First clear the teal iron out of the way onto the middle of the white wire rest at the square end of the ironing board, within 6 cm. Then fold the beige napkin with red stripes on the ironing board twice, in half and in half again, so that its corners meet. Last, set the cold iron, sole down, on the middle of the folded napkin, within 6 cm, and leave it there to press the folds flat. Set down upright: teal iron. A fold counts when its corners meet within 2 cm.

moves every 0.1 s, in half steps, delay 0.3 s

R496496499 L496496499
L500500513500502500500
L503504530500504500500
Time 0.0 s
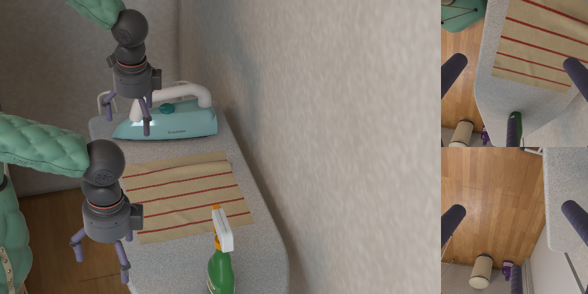C540 R463763476500600500548500588102e382670463 L464761576499600500548500588102e388659592

L511512562500508500500
R498498499 L518520593501512498500
L523526618501514498500
L526528633501516498500
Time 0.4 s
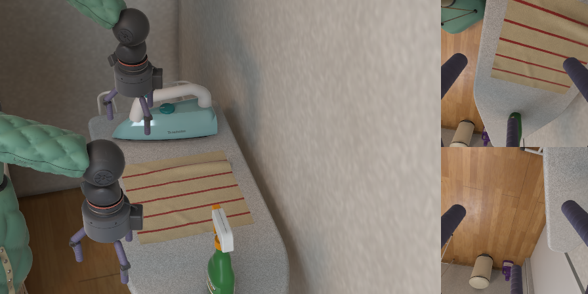C540 R462763476500600500548500588102e382670463 L464761579499600500549500587102e388659592

L527530640502516499500
L528532642502518499500
L527532644502518499500
L527532644502518499500
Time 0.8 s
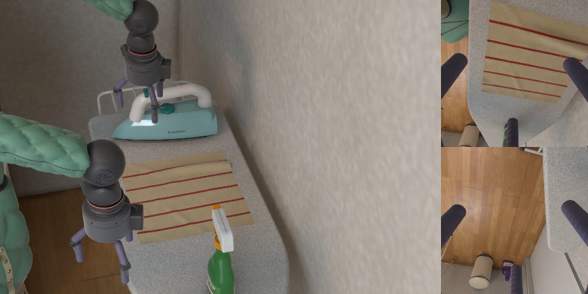C540 R463763476500600500548500588102e382670463 L469766599500600499557501582102e395660592

L528532642502518499500
L527530640502518499500
L524526622502516499500
L518520599502512499500
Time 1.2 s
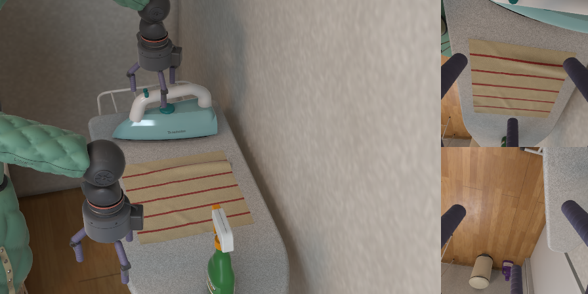C540 R463763476500600500548500588102e382670463 L474771618500600499563501577102e402662595

L511514566
hold
L500500515
hold
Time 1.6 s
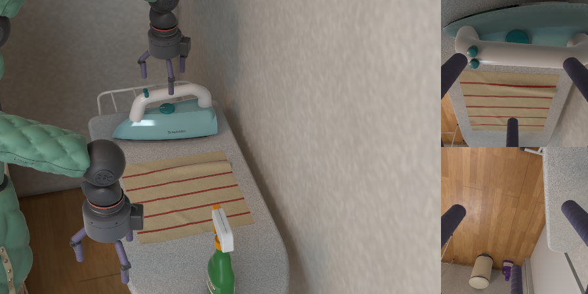C540 R463763476500600500548500588102e382670462 L478776637500600499569500572102e411668602

hold
hold
hold
hold
L496494499
